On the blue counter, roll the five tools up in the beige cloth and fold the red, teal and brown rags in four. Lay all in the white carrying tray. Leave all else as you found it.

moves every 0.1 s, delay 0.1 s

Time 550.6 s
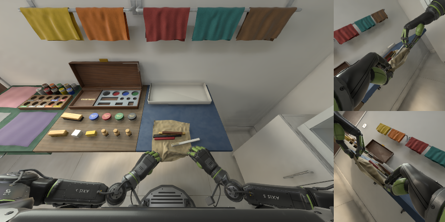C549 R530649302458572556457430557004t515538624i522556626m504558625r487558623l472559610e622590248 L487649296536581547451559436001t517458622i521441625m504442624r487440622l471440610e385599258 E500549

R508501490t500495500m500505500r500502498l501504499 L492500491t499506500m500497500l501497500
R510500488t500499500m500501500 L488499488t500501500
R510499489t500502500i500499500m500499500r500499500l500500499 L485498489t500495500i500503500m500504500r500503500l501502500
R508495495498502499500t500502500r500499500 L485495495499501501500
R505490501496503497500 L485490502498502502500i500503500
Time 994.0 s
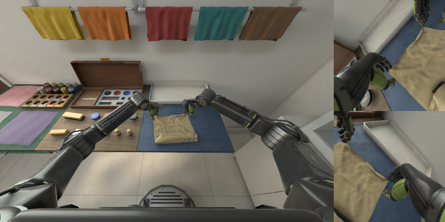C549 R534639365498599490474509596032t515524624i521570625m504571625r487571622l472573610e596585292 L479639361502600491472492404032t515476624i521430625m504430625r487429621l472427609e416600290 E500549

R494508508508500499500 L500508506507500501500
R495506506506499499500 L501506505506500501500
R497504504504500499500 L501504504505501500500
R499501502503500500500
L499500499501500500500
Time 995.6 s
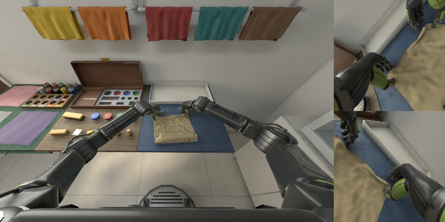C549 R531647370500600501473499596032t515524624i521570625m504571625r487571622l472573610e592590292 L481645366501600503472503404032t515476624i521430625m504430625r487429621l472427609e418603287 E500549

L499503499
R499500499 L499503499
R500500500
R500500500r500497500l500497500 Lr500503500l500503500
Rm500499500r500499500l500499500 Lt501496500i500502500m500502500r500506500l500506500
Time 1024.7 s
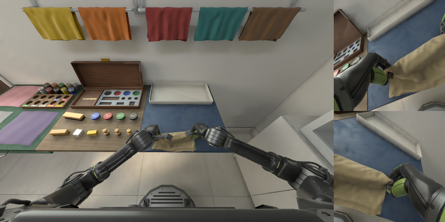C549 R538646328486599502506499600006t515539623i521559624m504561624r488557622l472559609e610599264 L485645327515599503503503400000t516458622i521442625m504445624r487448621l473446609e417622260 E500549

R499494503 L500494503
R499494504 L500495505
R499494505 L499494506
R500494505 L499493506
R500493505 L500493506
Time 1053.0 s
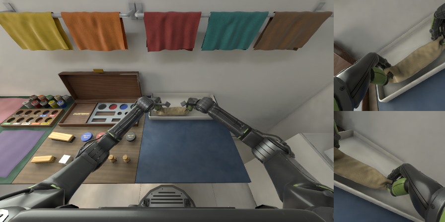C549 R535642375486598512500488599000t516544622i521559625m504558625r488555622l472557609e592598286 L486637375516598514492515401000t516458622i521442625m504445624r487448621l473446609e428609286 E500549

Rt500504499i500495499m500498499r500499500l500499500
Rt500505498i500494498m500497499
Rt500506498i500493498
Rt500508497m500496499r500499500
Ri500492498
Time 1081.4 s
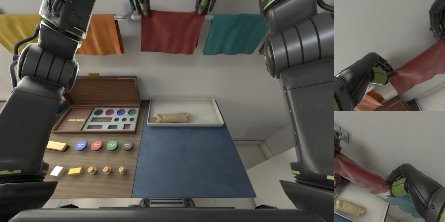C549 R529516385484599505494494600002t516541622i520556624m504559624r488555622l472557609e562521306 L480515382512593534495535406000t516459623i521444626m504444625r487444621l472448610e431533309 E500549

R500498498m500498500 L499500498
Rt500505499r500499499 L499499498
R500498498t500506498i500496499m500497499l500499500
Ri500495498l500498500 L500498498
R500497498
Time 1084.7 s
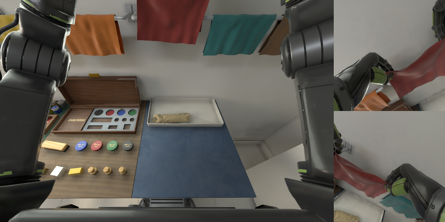C549 R529503377485596524495475597000t516541623i521556625m504557625r488556621l472554609e570520304 L480501376512590542495543410000t516459623i521444626m504444625r487444621l472448610e430527307 E500549

R500489482506500500500 L500488484503500500500
R500490480505500500500 L500489482503500500500
R500490479505500500500 L500489480503500500500
R500490478505500500500 L500490478502500500500
R500492477505500500500 L500491478502500500500e494496497
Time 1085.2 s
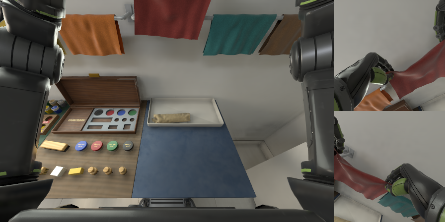C549 R529497368485592535495464593000t516541623i522556625m504557625r488556621l472553609e576522304 L480495367512587548495548413000t516459623i521444626m504444625r487444621l472448610e429525306 E500549

R500494478 L499493478e492496496
R500497479501499500500 L499496479501500500500e495498498
R499499479501499500500 L500500479
R500503479 L500503479
R500507478e512502496 L500507479e490501497
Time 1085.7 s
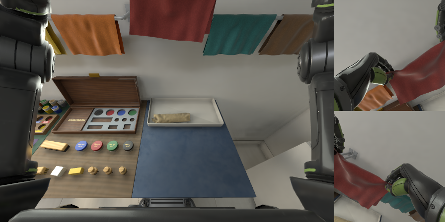C549 R529495357484590540494458591000t516542623i522556625m504557625r488556621l472553609e580523303 L480493356512586550495551414000t516458623i521444626m504444625r487444621l472448610e426524305 E500549

R500509478e517500492 L500509479e485499495
R500510478e518499491 L500510479e484498494
R500510480e517499492 L500510480e485498494
R500509485e513499493 L500508484e488498495
R499507489e509499495 L499507488e491499496
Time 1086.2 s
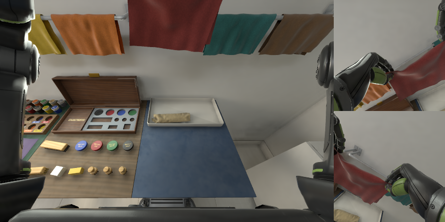C549 R529500346484590540494458591000t516542623i522556625m504557625r488556621l472553609e588523299 L480498346512586550495551414000t516458623i521444626m504444625r487444621l472448610e419523303 E500549

R499504493 L499504493e495500498
hold
hold
hold
hold
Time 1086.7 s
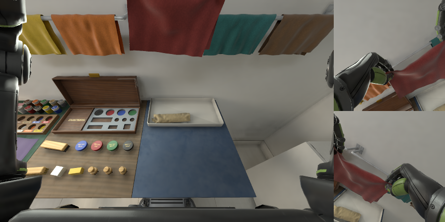C549 R529502343484590540494459591000t516542623i522556625m504557625r488556621l472553609e591523298 L480501343512586550495550414000t516458623i521444626m504444625r487444621l472448610e416523302 E500549

hold
hold
hold
L500499499
hold
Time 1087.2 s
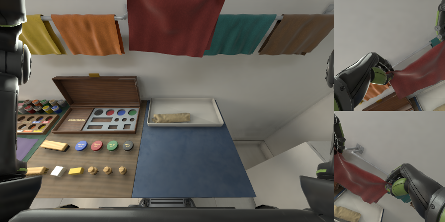C549 R529502343484590540494459591000t516542623i522556625m504557625r488556621l472553609e591523298 L480500343512586550495550414000t516458623i521444626m504444625r487444621l472448610e416523302 E500549

hold
hold
hold
hold
hold
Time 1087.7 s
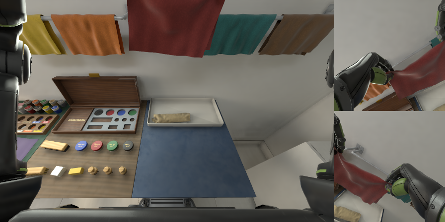C549 R529502343484590540494459591000t516542623i522556625m504557625r488556621l472553609e591523298 L480500343512586550495550414000t516458623i521444626m504444625r487444621l472448610e416523302 E500549

hold
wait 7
B498499500
B491497500
B479494500
B466490500
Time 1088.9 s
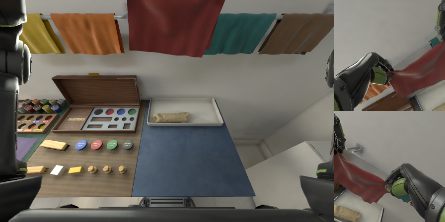C549 R529503343485591539494459591000t516542623i522556625m504557625r488556621l472553609e591523297 L480501343512586549495550413000t516458623i521444626m504444625r487444621l472448610e416522301 E500549

B455487500
B448485500
B442483499
B440481499
B441482500
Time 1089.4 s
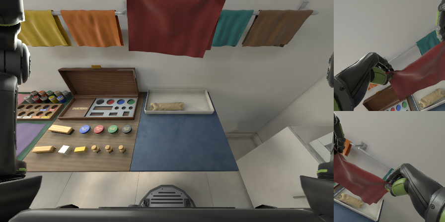C549 R529502342484590540494458591000t516542623i522556625m504557625r488556621l472553609e590523301 L480500342512586550495551414000t516458623i521444626m504444625r487444621l472448610e415522305 E500549

B443483500
B450485500
B458487500
B469491500
B481495499
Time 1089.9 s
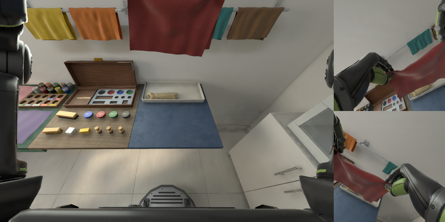C549 R529502344484590540494458591000t516542623i522556625m504557625r488556621l472553609e590523301 L480500344512586550495551414000t516458623i521444626m504444625r487444621l472448610e415523305 E500549

B493498500
hold
hold
hold
hold
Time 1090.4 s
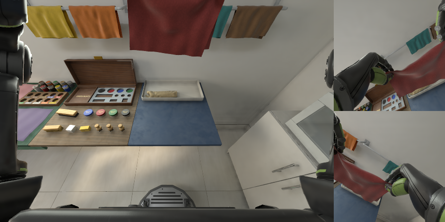C549 R529503344484591540494459591000t516542623i522556625m504557625r488556621l472553609e591523297 L480501344512586549495550414000t516458623i521444626m504444625r487444621l472448610e417523301 E500549

hold
hold
hold
hold
R499499500 L499499500
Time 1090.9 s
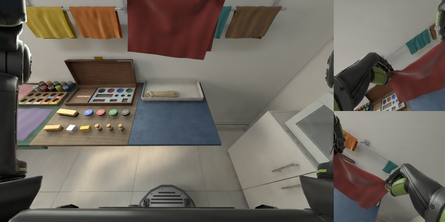C549 R529502343484590540494459591000t516542623i522556625m504557625r488556621l472553609e591523298 L480500343512586550495550414000t516458623i521444626m504444625r487444621l472448610e416523302 E500549

hold
hold
hold
R500499498 L500499498
hold
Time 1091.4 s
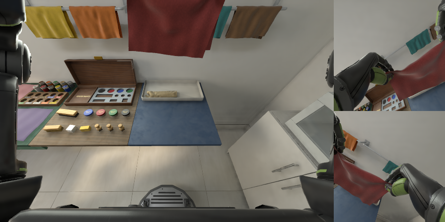C549 R529502343484590540494459591000t516542623i522556625m504557625r488556621l472553609e591523298 L480500343512586550495550414000t516458623i521444626m504444625r487444621l472448610e416522302 E500549

hold
hold
hold
hold
hold
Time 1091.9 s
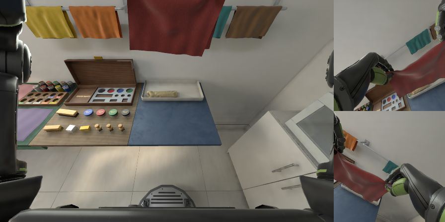C549 R529502343484590540494459591000t516542623i522556625m504557625r488556621l472553609e591523298 L480500343512586550495550414000t516458623i521444626m504444625r487444621l472448610e416523302 E500549

hold
hold
hold
hold
hold
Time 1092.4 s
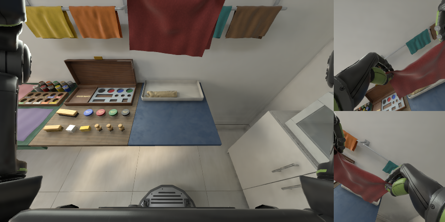C549 R529502343484590540494459591000t516542623i522556625m504557625r488556621l472553609e591523298 L480500343512586550495550414000t516458623i521444626m504444625r487444621l472448610e416523302 E500549

hold
hold
hold
hold
hold
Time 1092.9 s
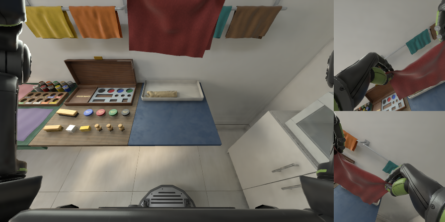C549 R529502343484590540494459591000t516542623i522556625m504557625r488556621l472553609e591523298 L480500343512586550495550414000t516458623i521444626m504444625r487444621l472448610e416523302 E500549

hold
hold
R500503498e500504500 L500503498e500504500
R500510498e500512500 L500510498e500512500
R500518499e500520501 L499518499e500520500
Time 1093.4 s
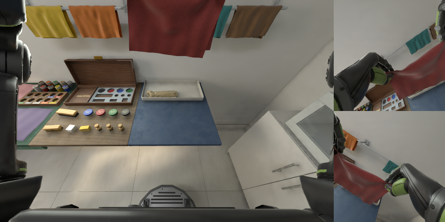C549 R529502343484590540494459591000t516542623i522556625m504557625r488556621l472553609e591522298 L480501343512586550495550414000t516458623i521444626m504444625r487444621l472448610e416522302 E500549

R499523499e500524501 L499524499e499525501
R499525499e502525501 L500526499e499526501
R500523499e501524501 L500523499e499523501
R500519499e500521500 L500518499e500520500
R500515498e498518500 L500514498e502518499
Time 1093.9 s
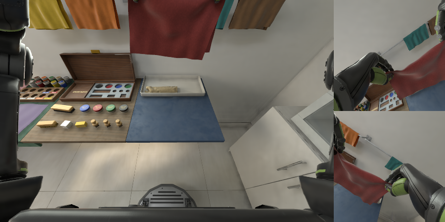C549 R529504343484590540494459591000t516542623i522556625m504557625r488556621l472553609e592523298 L480502343512586550495550414000t516458623i521444626m504444625r487444621l472448610e416523302 E500549

R500508498e498511500 L500507498e502512499
hold
R499498499
L499500499
hold
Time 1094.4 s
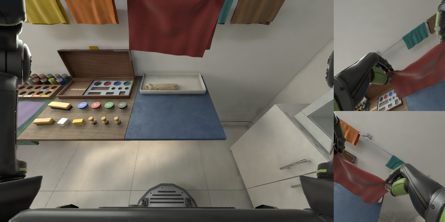C549 R529502343484590540494459591000t516542623i522556625m504557625r488556621l472553609e591523298 L480500343512586550495550414000t516458623i521444626m504444625r487444621l472448610e416522302 E500549

hold
hold
hold
hold
R492508496500503500500e499498499 L492508502501502500500e484506495
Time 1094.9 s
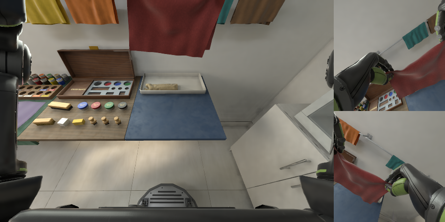C549 R529502343484590540494459591000t516542623i522556625m504557625r488556621l472553609e591523298 L480500343512586550495550414000t516458623i521444626m504444625r487444621l472448610e416523302 E500549

R483518494500507499500e498493498 L483518505501504500500e470515492
R475524493500509498500e494488498 L475526507501506500500e466527492
R472528492500511498500e491484498 L473530508502507499500e465535491
R475531491500511499500e489483497 L477532509501508499500
R480530491500511500500e488483496 L484531508501508500500e478537493
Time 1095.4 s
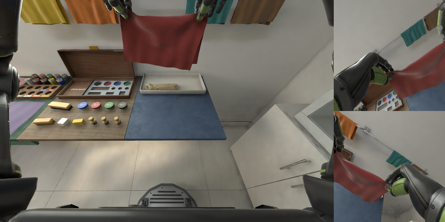C549 R519514341493591542507459591000t516542623i522556625m504557625r488556621l472553609e589518297 L470513347517585551487553416000t516458623i521444626m504444625r487444621l472448610e403533298 E500549

R487529490498511500500e488482495 L493530507500508501500e485535495
R492527490497511500500e488482494 L500529507500509501500
R494527488496511501500e488483494 L503528507499510501500
R494529487495511502500e487483494 L503529506499510501500
R495528487493511502500e487483494 L504528506499510501500
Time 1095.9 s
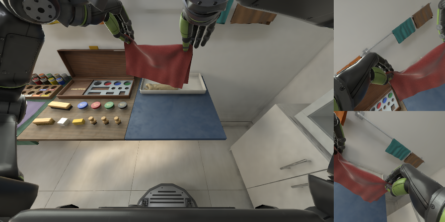C549 R513530335500592538526463589000t516542623i522556625m504557625r488556621l472553609e582508294 L468529352524585546472552419000t516458623i521444626m504444625r487444621l472448610e394550295 E500549

R495528487492511502500e486484494 L505529506498511501500
R496528487491511503500e486486493 L506529506497512502500
R497528486490511504500e486486493 L506528506498512502500
R498526487490510504500e487487493 L507527506498512502500
R498525488491510504500e486488493 L508526506498512502500
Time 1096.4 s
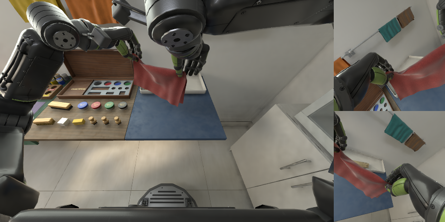C549 R510547328501597523546479586000t516542623i522555625m504557625r488556621l472553609e575500290 L471545355531588537454548425000t516458623i521444626m504444625r487444621l472448610e391560291 E500549

R497526489491511504500e485492496 L508526506497512503500
R497525490491510504500e487500504 L508525505497512503500
R496523492491510504500e489506509 L508524505498512502500
R496522493491510504500i499493498 L509523506498511502500
R494521494492509504500 L509521506498511503500
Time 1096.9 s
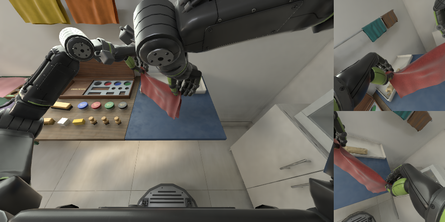C549 R508561322497600506563497577000t516542623i522555625m504557625r488556621l472553609e568497290 L475560359534591526436542436000t516458623i521444626m504444625r487444621l472448610e392567292 E500549

R493521495493509504500 L510520505498512504500
R492521496494510505500 L511520505497512504500
R491521496494511506500 L512520505497512504500
R491520496494511506500 L514520505497513505500t501489496
R490520496494510507500 L514520506497513505500
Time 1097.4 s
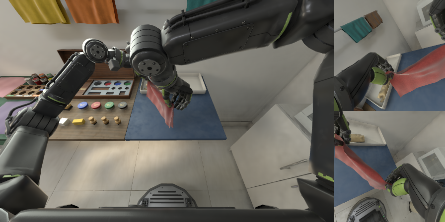C549 R503573320488599495577513563000t515541623i521555625m504556625r488556621l472553609e563504296 L480571362532594514420534450000t516458623i521444626m504444625r487444621l472448610e399570296 E500549

R489519496494510507500 L515519505497513505500
R490518497495510507500 L514518505497513505500
R490517497495510507500 L514516504497512505500
R490516497496510507500 L513514504498511505500
R492514497496508506500 L512513503498510504500
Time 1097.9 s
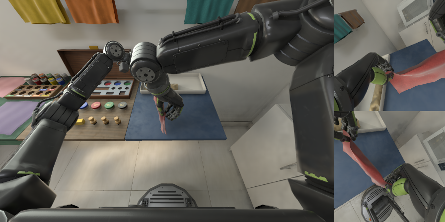C549 R496583318474596488585529545000t515542623i521555625m504556625r488556621l472553609e560511302 L487582365525597501408524470000t516458623i521444626m504444625r487444621l472448610e411571303 E500549

R493512497496507505500 L511512503498509504500
R494509498497506504500 L509509502498507503500
R495507498498504503500 L507506501499506502500
R498503498499502502500 L504503500
hold
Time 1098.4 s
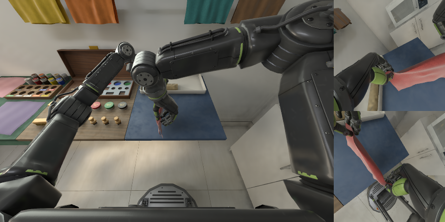C549 R492589317465593486586537534000t515542623i521555625m504556625r488556621l472553609e558516304 L491588366519598495403518483000t516458623i521444626m504444625r487444621l472448610e421569307 E500549

hold
hold
hold
R501500500
L501500500
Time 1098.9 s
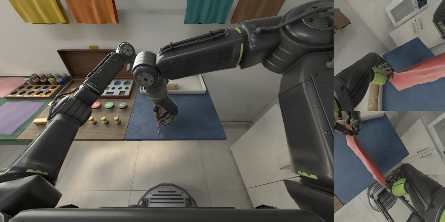C549 R492589317465593486586538533000t515542623i521555625m504556625r488556621l472553609e559517305 L492588366519598495403518483000t516458623i521444626m504444625r487444621l472448610e422569307 E500549

hold
R501499499
hold
hold
hold
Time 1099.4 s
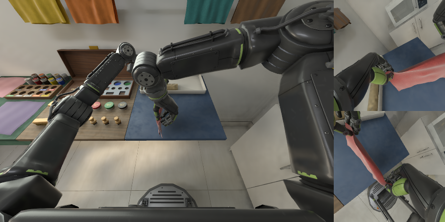C549 R492589318465593486586538533000t515542623i521555625m504556625r488556621l472553609e559517305 L492588367519598495403518483000t516458623i521444626m504444625r487444621l472448610e422569307 E500549

hold
hold
R504505499500501500500 L502505499
R508512499 L505512499499500500500
R511517499500501501500 L508517499499501499500
R512518499500501502500 L509518499499501498500
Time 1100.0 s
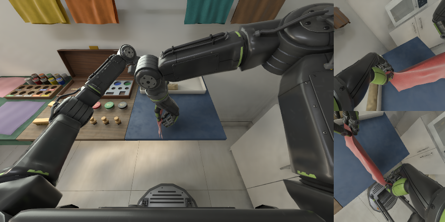C549 R494592318465593487587538533000t515542623i521555625m504556625r488556621l472553609e560518305 L493591367519598494403518483000t516458623i521444626m504444625r487444621l472448610e423571307 E500549

R514517499 L511517499
R516515499499501501500 L513514498500500498500
R518513499 L515513498500500498500
R520513499500501501500 L517513499500500498500
R521514499500501502500 L519514499
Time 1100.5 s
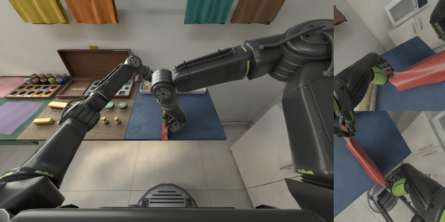C549 R501601318462592486586540531000t515542623i521555625m504556625r488556621l472553609e567523306 L499600367523597493404521483000t516458623i521444626m504444625r487444621l472448610e426576307 E500549

R521515499 L519515499500500499500
R521516499499501502500 L520516498
R521517500499501502500 L520517498
R522519500499501502500 L521518498e517503502
R522519499500501502500 L522519498
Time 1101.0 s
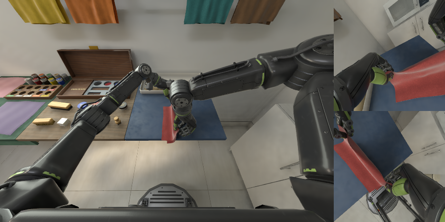C549 R512610318459590486585544529000t515542623i521555625m504556625r488556621l472553609e579528305 L509609367524597492404523483000t516458623i521444626m504444625r487444621l472448610e434580307 E500549

R522518499500501502500 L520517499
R520517499499501502500 L519516499
R519515499 L518515499
R518513499500500501500 L517514498
R517512500500501501500 L517512498501500501500
